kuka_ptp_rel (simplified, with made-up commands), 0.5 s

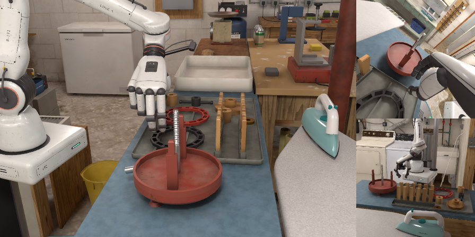R joints -26 6 112 -64 88 91, 528 75 124, 1 -1 -100, 25 -97 1, 34, tips 21 39 176, 34 94 178, 9 94 178, -14 57 94, -31 55 85. Torso joints 510. Base. Camera 941 -816 538, -34 86 -38, 93 36 -2

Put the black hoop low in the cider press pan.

PTP_REL {A1 -3.57, A2 11.19, A3 -8.00, A4 2.63, A5 7.29, A6 11.42}
GRIP(33.8)
